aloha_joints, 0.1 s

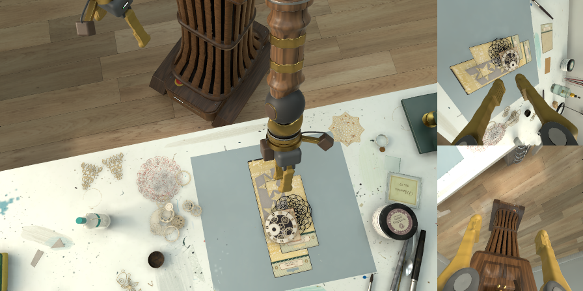R joints 119 5 80 84 118 86 -105, 429 41 275, 0 0 -100, 0 -100 0, 100. L joints 139 8 -26 107 -133 -1 65, 497 499 154, 40 39 -83, 59 58 56, 22. Torso joints 337. Camera 659 434 908, -19 -13 -97, -55 84 0
[2.421, 0.141, -0.457, 1.875, -2.314, -0.023, 1.140, 0.22, 2.069, 0.094, 1.393, 1.470, 2.062, 1.505, -1.825, 1.00, 0.337]

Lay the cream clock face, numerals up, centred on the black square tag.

[2.420, 0.150, -0.453, 1.875, -2.317, -0.030, 1.137, 0.22, 2.069, 0.093, 1.393, 1.470, 2.062, 1.505, -1.825, 1.00, 0.337]
